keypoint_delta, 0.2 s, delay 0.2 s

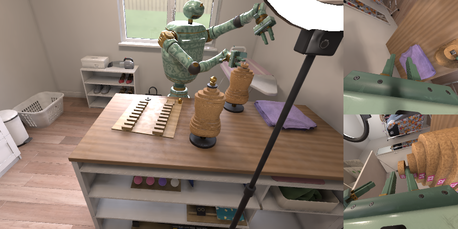R 486 314 1172, 30 0 -95, 1 100 0, 25. L 579 157 1106, 23 70 -68, -41 70 58, 29. Base. Camera 1443, 2 53 85, 100 -5 0

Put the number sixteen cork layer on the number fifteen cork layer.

R500501500500496501500506501 L500500500 B500500500
